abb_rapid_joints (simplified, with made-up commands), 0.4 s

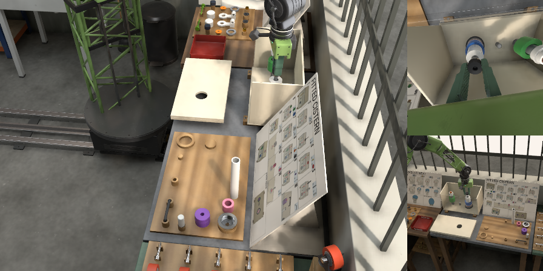R joints -10 51 96 0 33 133, 905 147 961, 0 0 -100, -83 55 0, 26. Torso joints 783. Base. Camera 1702 -682 1819, -58 39 -71, 58 82 -2
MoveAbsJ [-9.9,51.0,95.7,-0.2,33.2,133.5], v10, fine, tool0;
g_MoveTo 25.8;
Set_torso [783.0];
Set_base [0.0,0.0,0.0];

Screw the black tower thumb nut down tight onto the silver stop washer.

MoveAbsJ [-10.0,51.0,95.9,-0.3,33.0,166.8], v10, fine, tool0;
g_MoveTo 19.9;
Set_base [0.1,0.0,0.0];
